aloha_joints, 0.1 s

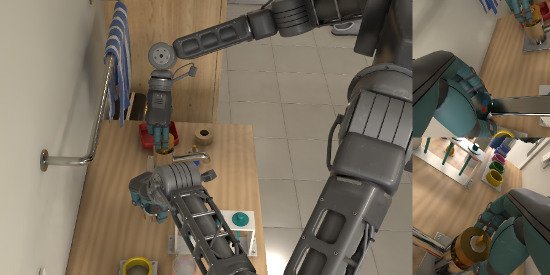R joints 57 16 -78 48 104 -66 -91, 554 -57 123, 1 0 -100, -33 94 0, 39, tips 5 21 123, 25 76 125, 7 74 125, -10 43 56. L joints -1 57 -26 123 39 -54 16, 430 237 207, 0 0 -100, -88 47 0, 36, tips 16 -20 124, 23 -71 125, 7 -70 125, -10 -43 56. Torso joints 701. Base. Camera 60 919 1155, 26 -68 -68, -91 -40 5
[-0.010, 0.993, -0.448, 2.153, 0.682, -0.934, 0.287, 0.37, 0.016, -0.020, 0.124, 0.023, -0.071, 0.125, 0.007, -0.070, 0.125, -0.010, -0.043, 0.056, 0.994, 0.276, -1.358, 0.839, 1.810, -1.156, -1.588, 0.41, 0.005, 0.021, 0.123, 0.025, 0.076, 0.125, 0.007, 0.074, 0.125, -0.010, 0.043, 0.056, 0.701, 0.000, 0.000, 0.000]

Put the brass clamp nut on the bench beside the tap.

[-0.011, 0.993, -0.449, 2.154, 0.681, -0.935, 0.288, 0.21, 0.019, -0.054, 0.113, 0.021, -0.052, 0.120, 0.007, -0.054, 0.120, -0.010, -0.042, 0.056, 0.993, 0.280, -1.361, 0.844, 1.808, -1.160, -1.582, 0.25, 0.016, 0.038, 0.120, 0.023, 0.064, 0.123, 0.007, 0.065, 0.123, -0.010, 0.043, 0.056, 0.701, 0.000, 0.000, 0.000]
